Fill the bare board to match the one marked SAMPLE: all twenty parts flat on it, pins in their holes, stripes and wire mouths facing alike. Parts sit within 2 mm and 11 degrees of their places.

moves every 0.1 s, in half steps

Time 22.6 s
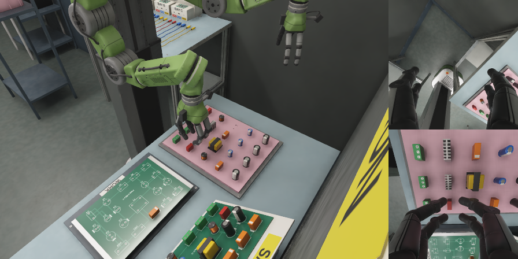C545 R495653398500600499577499437021t518482646i518518647m482519646r482481646e435613440 L581621471500600500495500400126t518574647i518426647m482426647r482574647e518586505

R522510553
R512516527
R505512511
R500504503
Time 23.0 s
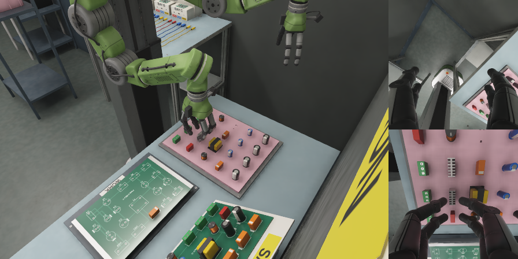C545 R497656403500600499577500437021t518482646i518518647m482519646r482481646e434615442 L581621471500600500495500400126t518574647i518426647m482426647r482574647e518586505

R499500501
hold
hold
R496510501
R496522501
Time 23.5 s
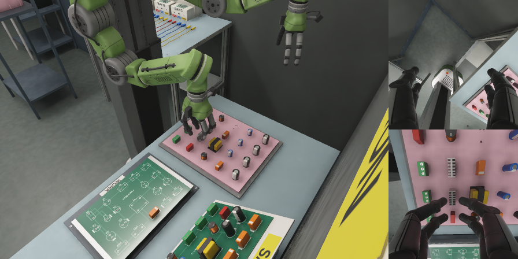C545 R497657403500600500577500437021t518482646i518518647m482519646r482482646e434615442 L581621471500600500495500400126t518574647i518426647m482426647r482574647e518586505

R497526500
R497524500
R497514500
hold
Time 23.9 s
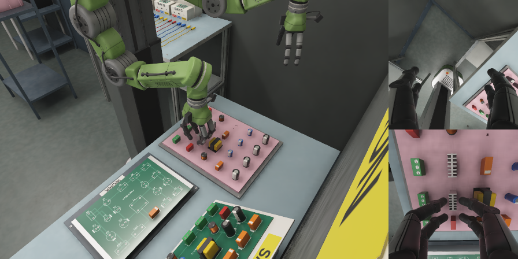C545 R497662403500600500577500437021t518482646i518518647m482519646r482481646e433616442 L581621470500600500495500400126t518574647i518426647m482426647r482574647e518586505

R499498501
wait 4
R497500500
hold
hold
Rt500501500i500498500m500499500r500501500
Rt500504500i500495500m500495500r500504500
Rt500504500
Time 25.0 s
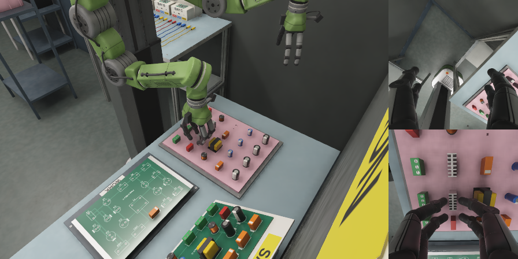C545 R497662403500600500577500437018t518483646i518517647m482518646r482482646e432616442 L581621471500600500495500400126t518574647i518426647m482426647r482574647e518586505

Rt500504500i500495500m500495500r500505500
Rt500504500i500495500m500495500r500505500
Rt500504500i500495500m500495500
Rt500499500i500500499m500495500r500505500
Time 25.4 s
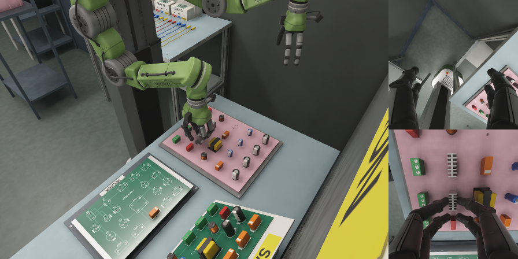C545 R497662403500600500577500437011t518486647i518513647m482512647r482488646e433616442 L581621471500600500495500400126t518574647i518426647m482426647r482574647e518586505

Ri500500499m500495500r500505500
Rm500495500r500505500
Rm500495500r500505500
Rt500505499i500494498m500494498r500505498
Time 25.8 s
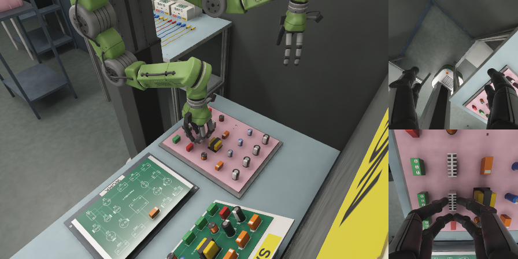C545 R497662403500600500577500437013t518485647i518514647m482507647r482492647e433616442 L581621471500600500495500400126t518574647i518426647m482426647r482574647e518586505

Rt500519492i500474488m500476486r500524487
Rt500530483i500460473m500462470r500538471
R497498500t500533478i500455466m500458463r500542464
R497484500t500532479m500459465
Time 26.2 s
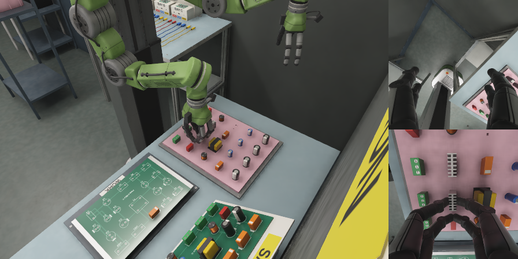C545 R497662403500600500577500437007t518488646i518511646m482504645r482495645e432616442 L581621471500600500495500400126t518574647i518426647m482426647r482574647e518586505

R497464500t500532480r500542466
R491450487m500459466
R480446467r500541466
R466456441
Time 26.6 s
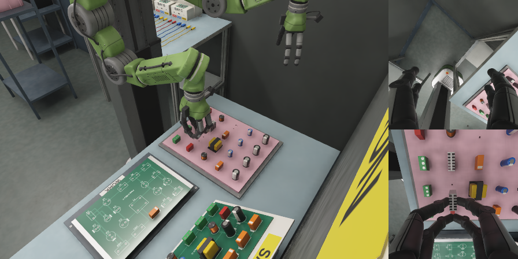C545 R495652399501600500577499437007t518489645i518511646m482504645r482495645e434614441 L581621471500600500495500400126t518574647i518426647m482426647r482574647e518586505

R456474418
R451488406
R449496405
R448500406
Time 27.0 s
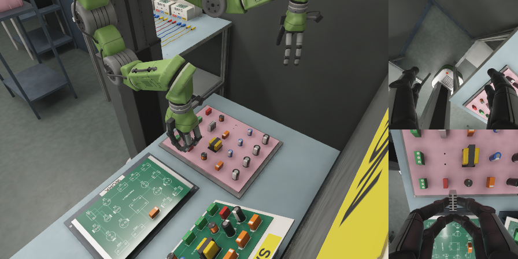C545 R485649380501600500577500437007t518489645i518511646m482504645r482495645e436611435 L581621470500600500495500400126t518574647i518426647m482426647r482574647e518586505

R446500405
R446498405
R449498405
R449498405
